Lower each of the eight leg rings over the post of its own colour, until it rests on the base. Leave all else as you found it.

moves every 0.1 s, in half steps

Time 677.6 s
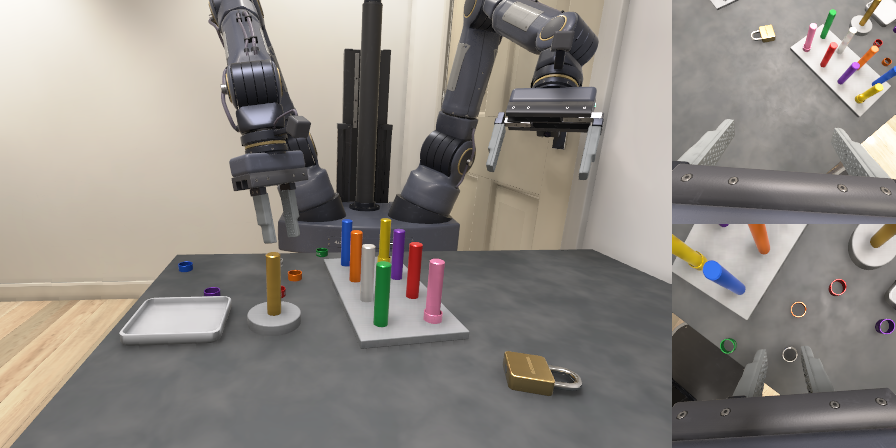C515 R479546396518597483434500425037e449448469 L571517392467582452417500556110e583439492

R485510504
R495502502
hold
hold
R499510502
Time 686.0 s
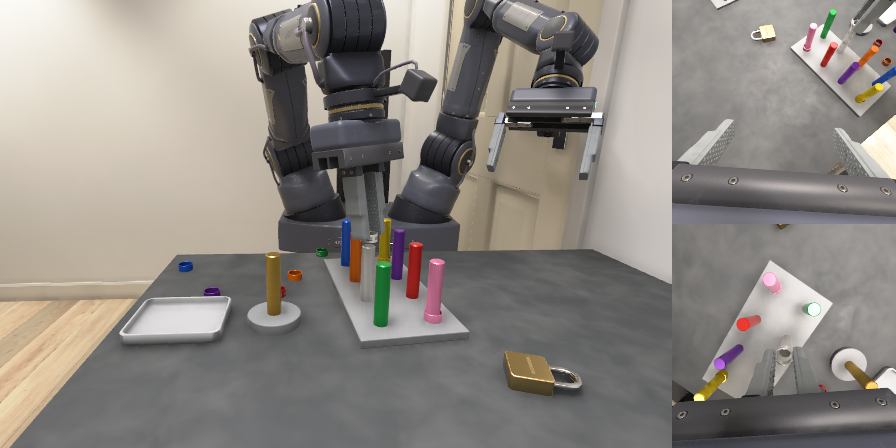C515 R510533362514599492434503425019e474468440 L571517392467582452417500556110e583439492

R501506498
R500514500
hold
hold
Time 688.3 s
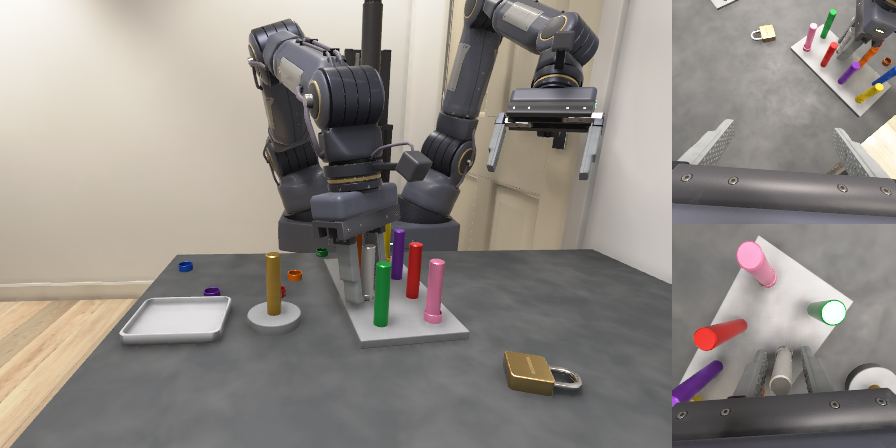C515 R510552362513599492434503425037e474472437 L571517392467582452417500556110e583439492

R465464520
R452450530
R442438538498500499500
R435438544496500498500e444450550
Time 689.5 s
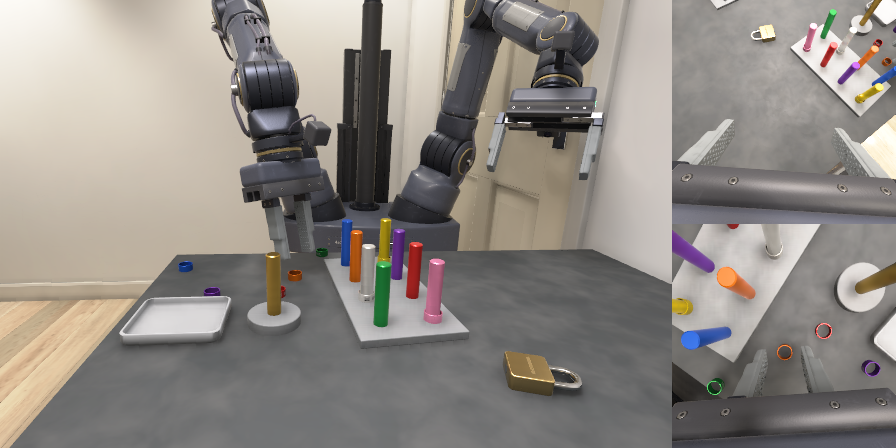C515 R486547382518597484434500425037e453454458 L571517392467582452417500556110e583438492

hold
R499498502
R499500502
R500512500499500497500
R500524500
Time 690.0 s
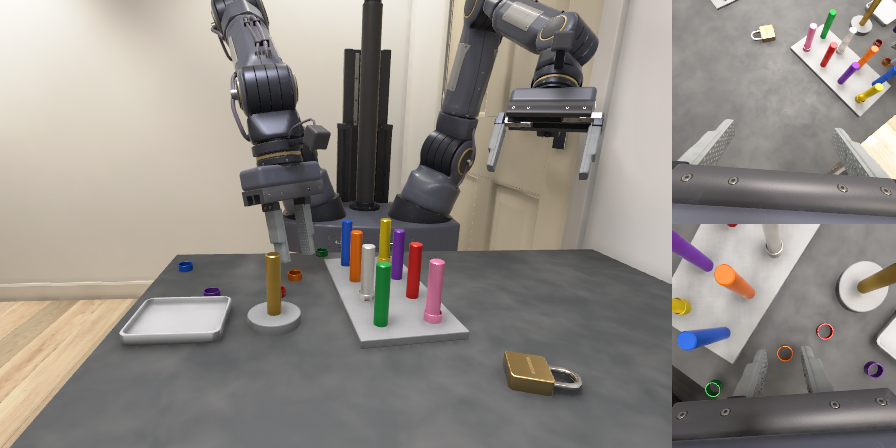C515 R486548382518597484434500425037e453454457 L571517392467582452417500556110e583438492

R497530501
R499528502500500500477
R499520502
R500510500
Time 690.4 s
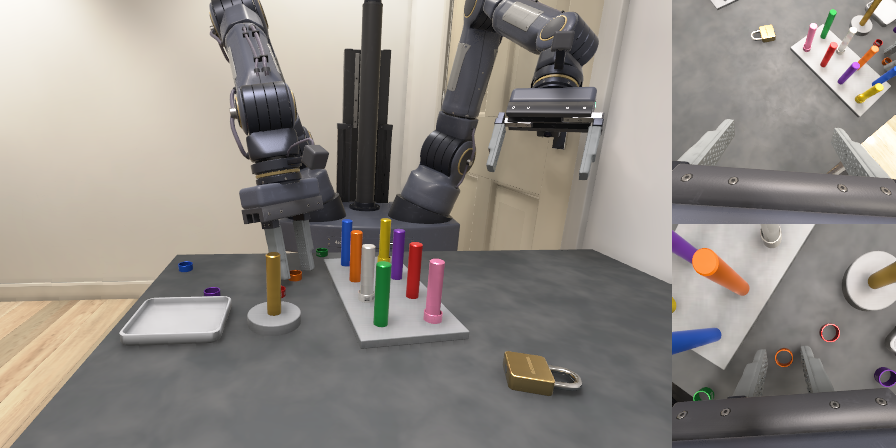C515 R486554382519597484434500425036e453456455 L571517392467582452417500556110e583438492

R499502502
hold
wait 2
R502498501500500500494
hold
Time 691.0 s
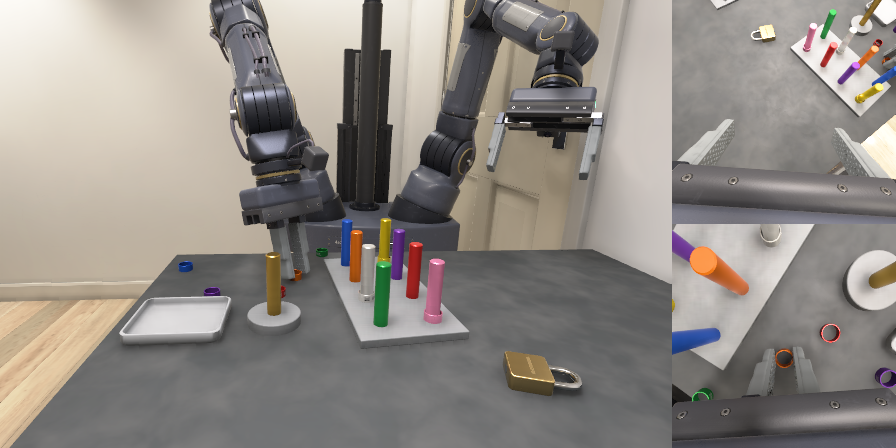C515 R486555382519597484434500425019e453456455 L571517392467582452417500556110e583438492

hold
R499498502
hold
R499492502
R499482502
R509464499
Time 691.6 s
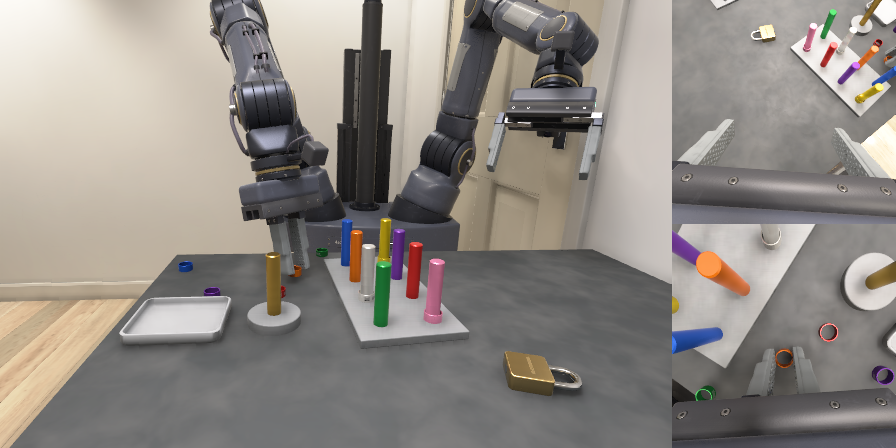C515 R486552382519597484434500425019e453456455 L571517392467582452417500556110e583438492

R524444495
R541430489
R556424485
R564432482
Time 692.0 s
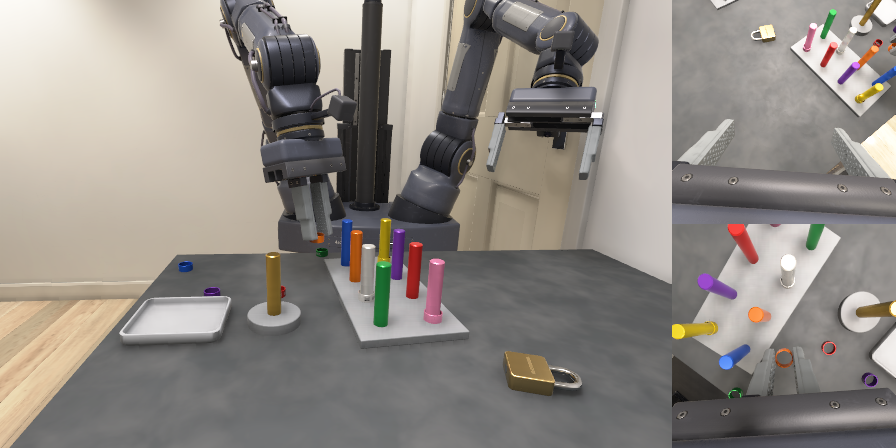C515 R496538380519597484434500425019e457453457 L571517392467582452417500556110e583438492

R569446482e532506486
R561466485499498502500e528510481
R543486490e522510483
R524498495e515506489
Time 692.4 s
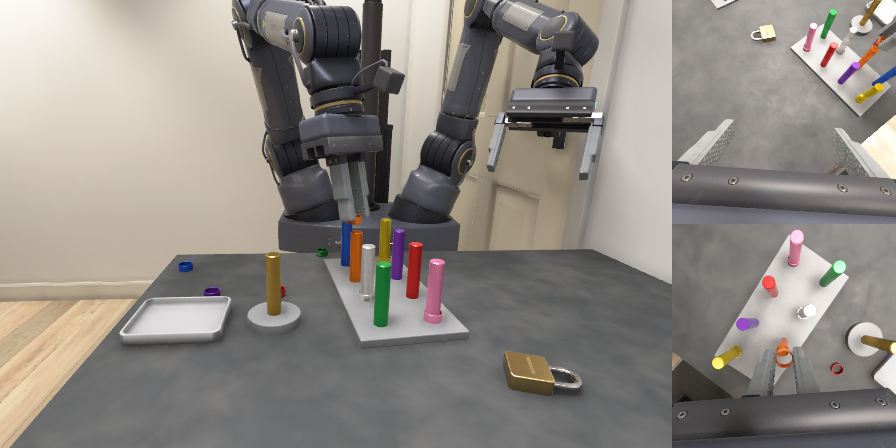C515 R507532377518597484435500424019e463454454 L571517392467582452417500556110e583439492

hold
R502500501
hold
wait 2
R499504502
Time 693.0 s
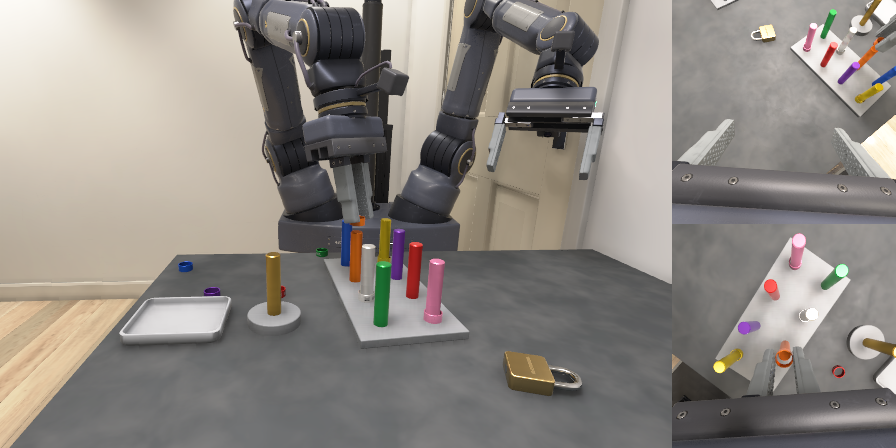C515 R508532376518597484435500424019e464455454 L571517392467582452417500556110e583439492

R499508502
R497514501
R499516502
R499510502
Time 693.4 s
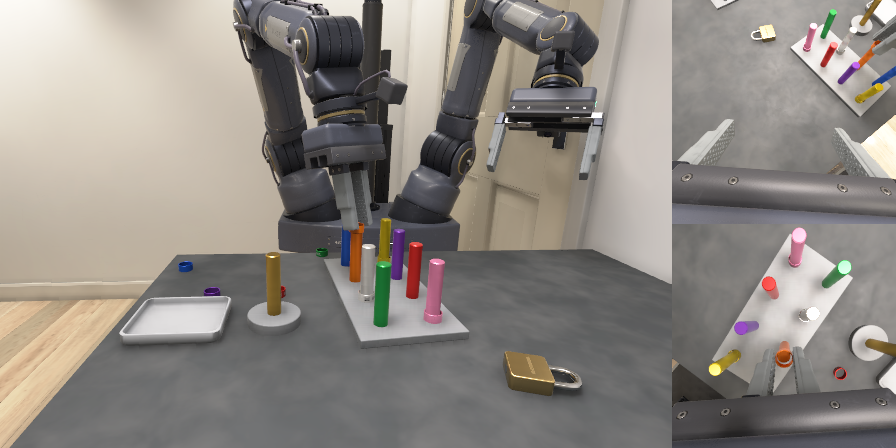C515 R508535376518597484435500424019e464455453 L571517392467582452417500556110e583439492

hold
hold
hold
R501510503
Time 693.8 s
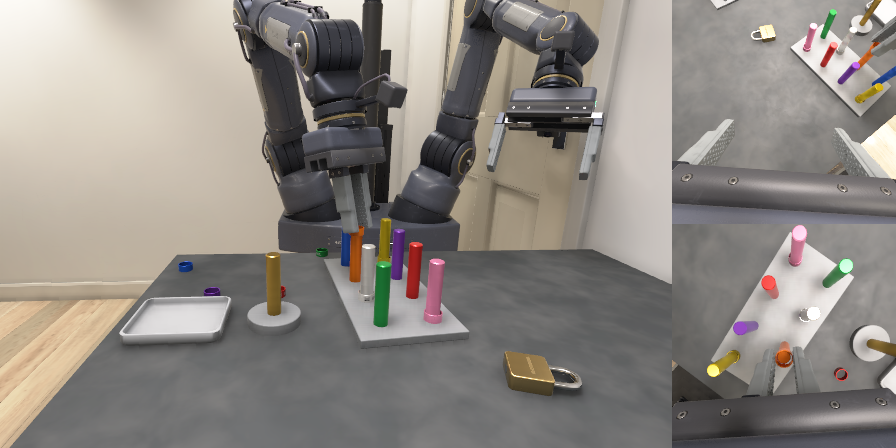C515 R508536376518597484435500424019e464455453 L571517392467582452417500556110e583439492

R501522503
R499536502
R499544502
R499550502
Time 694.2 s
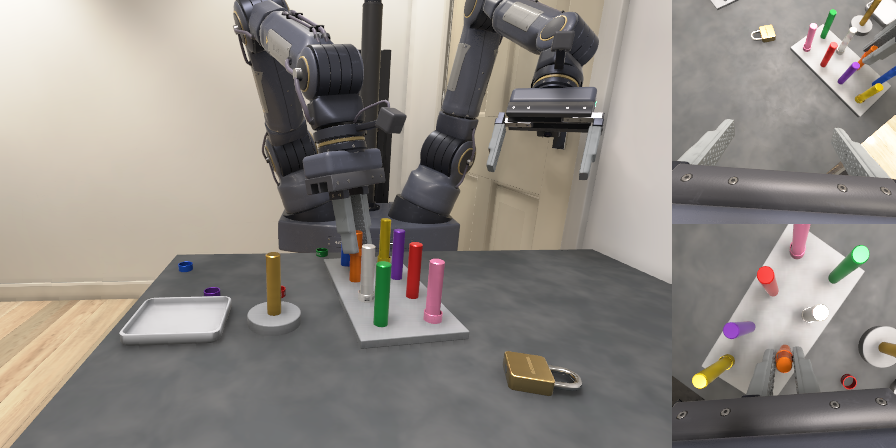C515 R508544376518597484435500424019e465457451 L571517392467582452417500556110e583439492

R499550502
R500538500
R499526502500500500518
R499514502
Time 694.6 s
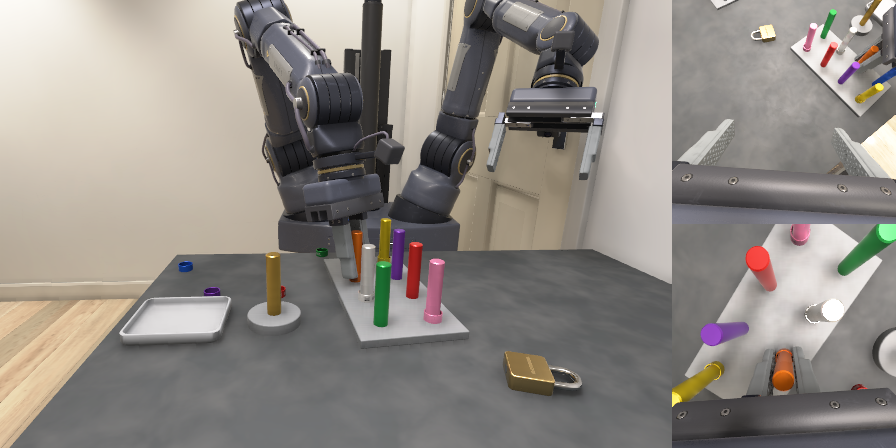C515 R508552376518597484435500424020e466459448 L571517392467582452417500556110e583439492

R499506502
hold
hold
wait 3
R493490506
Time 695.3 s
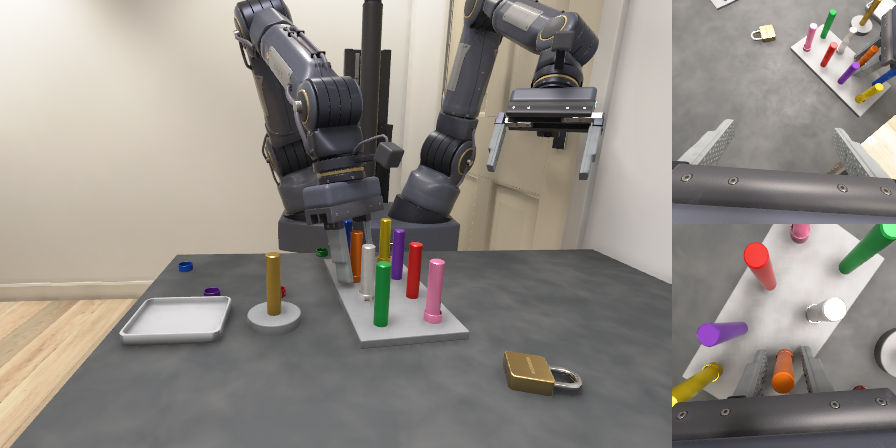C515 R508552376518597484435500424037e466460448 L571517392467582452417500556110e583439492

R484482513
R465476520498502499500
R446474525500504500500
R421476523500506500500
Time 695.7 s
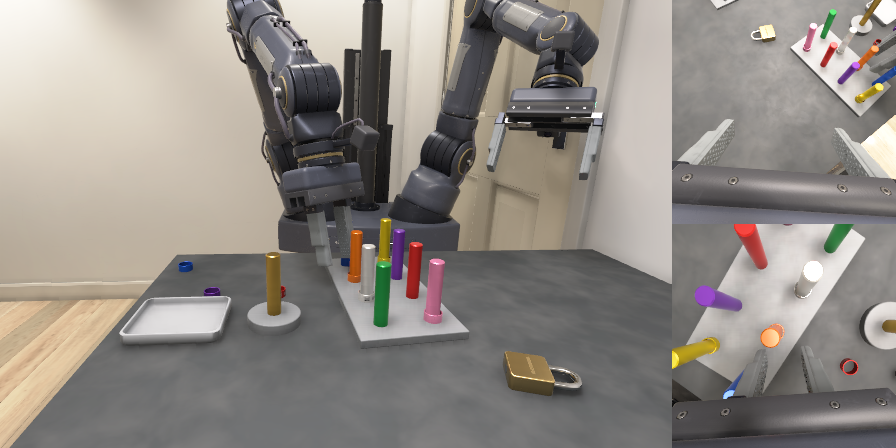C515 R499547380518597484433500425037e461456453 L571517392467582452417500556110e583439492

R405484518501510498500
R397490517501512498500e447490532
R397492517500512500500e450492531
R396494519500512500500
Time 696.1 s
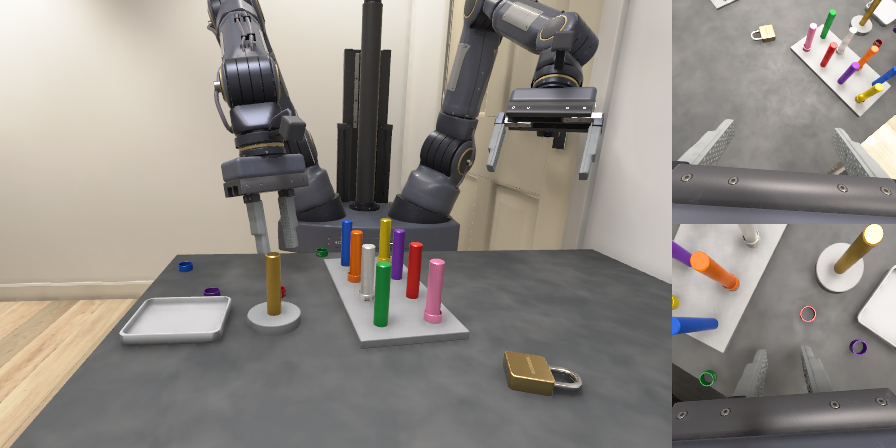C515 R477545383517597482427500431037e451453460 L571517392467582452417500556110e583439492

R397496517500512500500
R396500519500512500500
R396502519500512500500
R408504517500510500500
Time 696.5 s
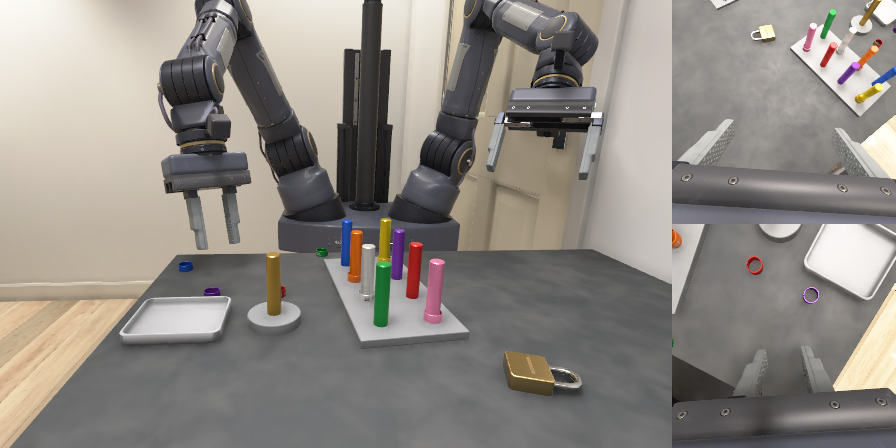C515 R456546387516597480422500438037e443452467 L571517392467582452417500556110e583438492

R421506516502508501500
R440506513
R464504508
R485500504
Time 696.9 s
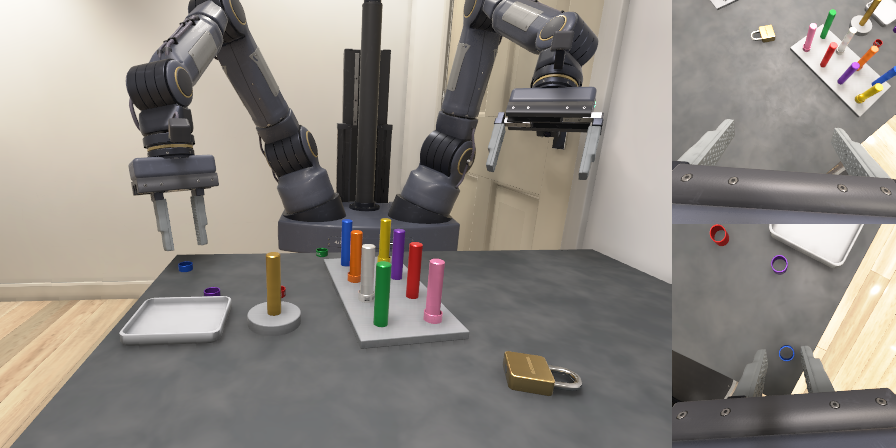C515 R444547389515597481420501440037e439452469 L571517392467582452417500556110e583438492

hold
hold
hold
hold
R500512500
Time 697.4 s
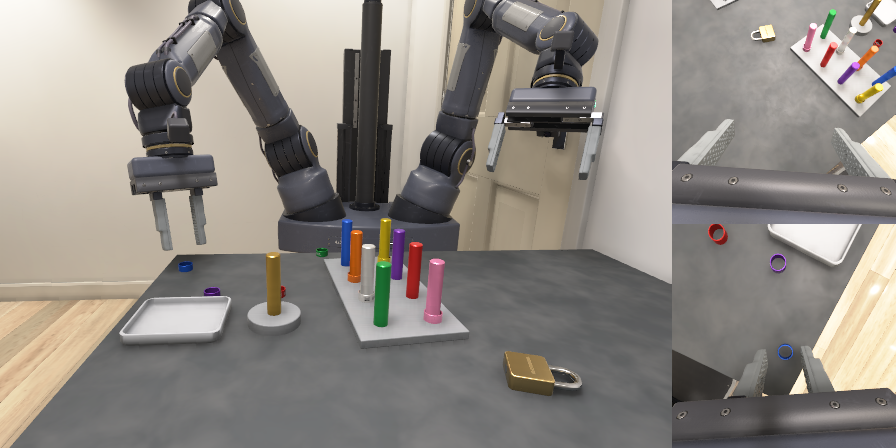C515 R444547389515597481420500440037e439452469 L571517392467582452417500556110e583438492

R500526500499500502500
R500532500
R500530500498500499477
R499522502
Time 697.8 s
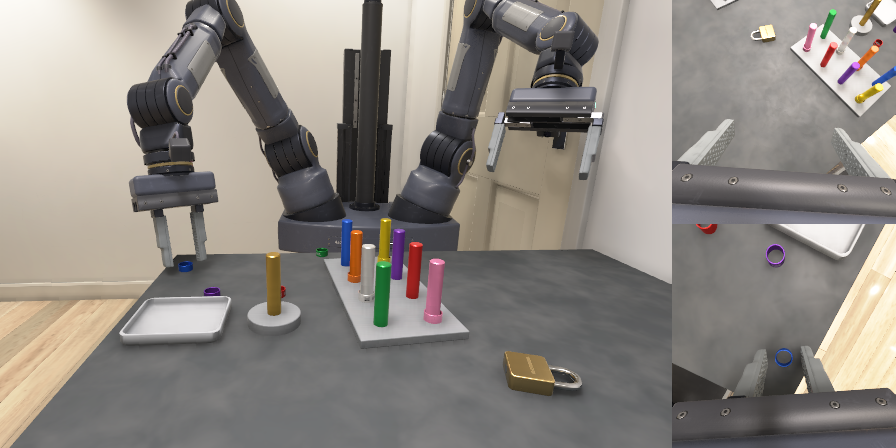C515 R444554388515597480420500440037e439454466 L571517392467582452417500556110e583438492

R499510502
hold
hold
hold
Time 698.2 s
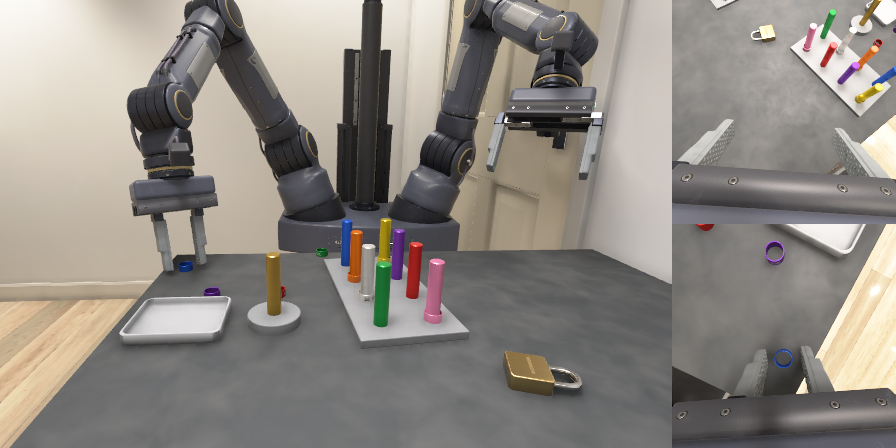C515 R444555389515597480420500440037e438454465 L571517392467582452417500556110e583438492

hold
hold
hold
R501488503
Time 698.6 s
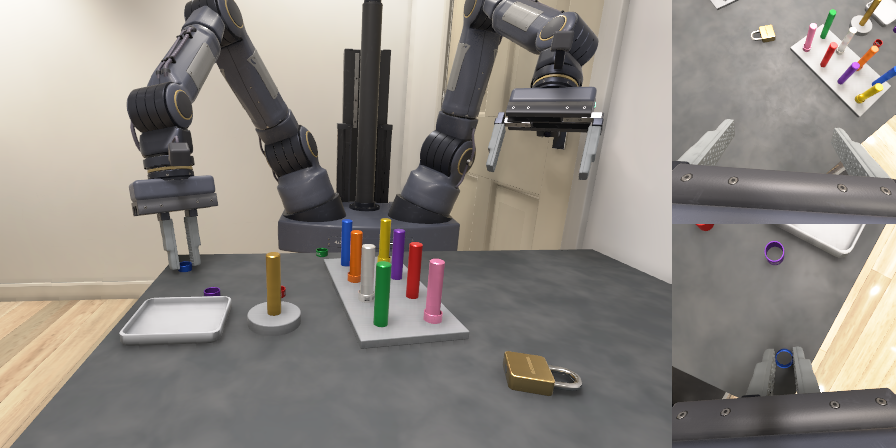C515 R444555388515597480420500440019e438454465 L571517392467582452417500556110e583438492

R507474503499500502494
R530462502499498502500
R556458502502494501500
R577458503502488501500e518488510
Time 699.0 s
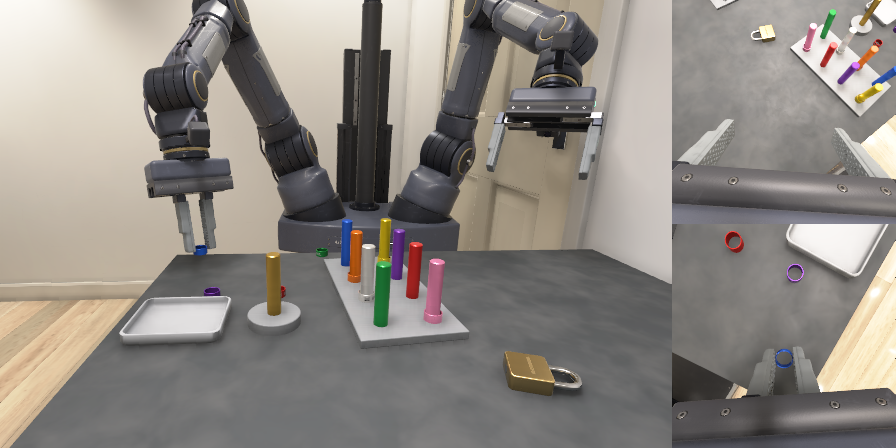C515 R452547389515597481422500438019e441452468 L571517392467582452417500556110e583438492

R589458506500486500500
R595460506500484500500
R600462506500482500500
R600466506500482500500
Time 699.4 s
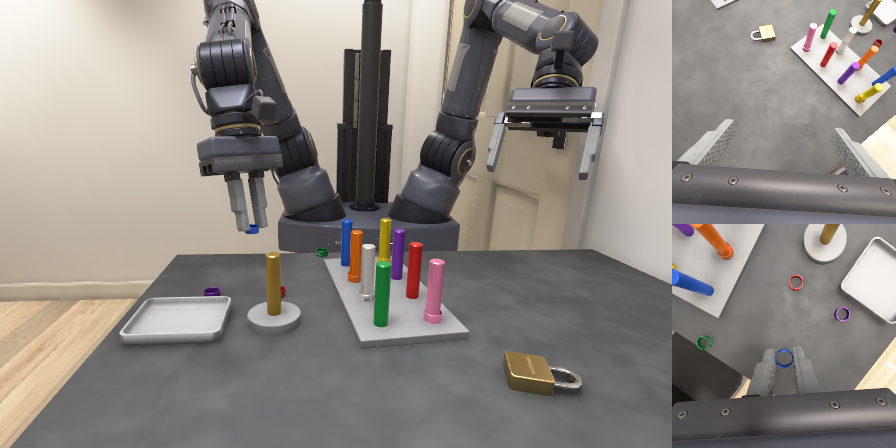C515 R472539390517597483430499429019e446449469 L571517392467582452417500556110e583439492

R601468504500482500500
R601472504501482498500
R598476505501484498500
R593480505500488500500
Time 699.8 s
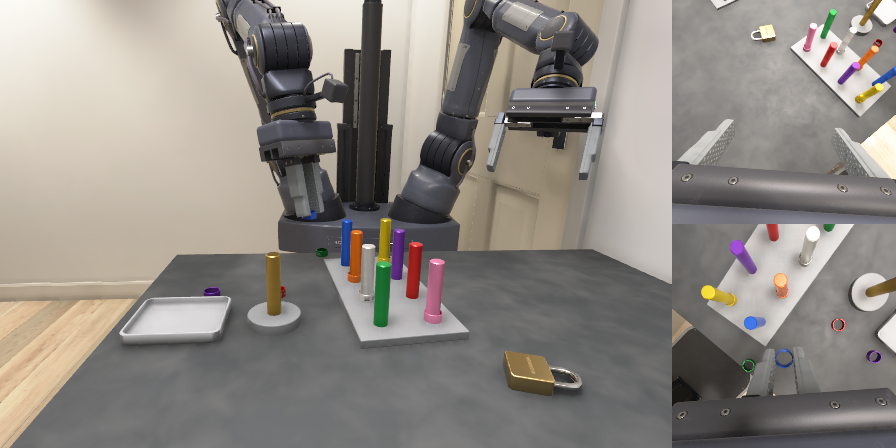C515 R493533391519597485439500421019e453448467 L571517392467582452417500556110e583439492

R583486505500490500500
R559492504
R538496503e509504489
R516498503
